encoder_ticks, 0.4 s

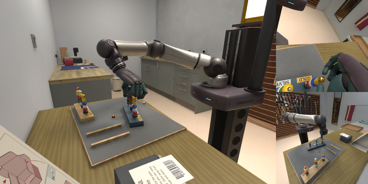R joints 28 73 83 62 -35 99 -101, 557 106 121, 1 1 -100, -75 67 0, 12, tips 17 28 107, 17 66 108, 6 43 74, -10 40 66, -21 39 60. Torso joints 659. Base. Camera 703 667 334, -27 -92 -30, -96 29 -2
2363,2874,2988,2755,1651,3179,896,12,17,28,107,17,66,108,6,43,74,-10,40,66,-21,39,60,659,0,0,2048

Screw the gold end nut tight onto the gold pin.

2305,2888,2989,2698,1614,3281,788,12,17,27,107,17,67,108,6,43,74,-10,40,65,-21,39,59,659,0,0,2048
